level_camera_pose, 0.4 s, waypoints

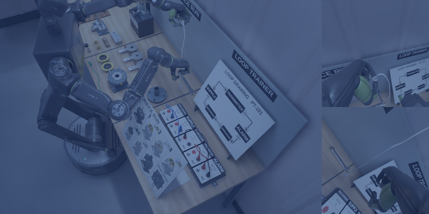R 101 1006 875, 24 94 -23, 80 -6 60, 16, tips 17 25 106, 17 69 108, 6 44 74, -10 40 66, -22 40 59. L 102 810 1021, 35 82 -46, -89 13 -44, 2, tips 16 -34 106, 19 -59 107, 7 -45 62, -11 -43 55, -22 -42 51. Base. Camera 1294, 0 82 57, 100 1 0
R525751469524594477580494560016t500500500i500500500m500500500r500500500l500500500 L525703505535582454411513456002t500500500i500500500m500500500r500500500l500500500 B500500500

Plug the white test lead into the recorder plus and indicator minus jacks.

R525751469524594477580494560015m500500499 L526703505535582454411514456000t501495497i501506497r501501500l501500500
